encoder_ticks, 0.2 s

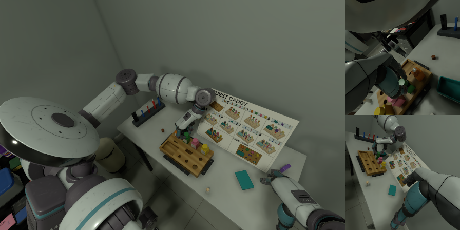R joints 25 69 60 116 103 -106 -14, 453 -566 1065, 0 1 -100, 83 56 0, 119, tips 21 -14 152, 30 130 154, 6 130 155. L joints 132 9 -92 88 129 -107 -118, 591 -121 909, -2 -3 -100, 93 -36 -1, 19, tips 21 -36 153, 34 -73 155, 9 -77 154. Torso joints 278. Camera 221 -454 1634, 45 50 -74, 63 -76 -13
2338,2835,2726,3362,3216,843,1889,119,21,-14,152,30,130,154,6,130,155,3553,2148,1001,3047,3521,833,703,19,21,-36,153,34,-73,155,9,-77,154,278

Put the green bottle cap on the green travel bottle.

2338,2835,2725,3362,3216,843,1889,119,21,-14,152,30,130,154,6,130,155,3554,2149,1001,3047,3520,832,704,17,21,-36,152,33,-73,155,9,-77,153,278
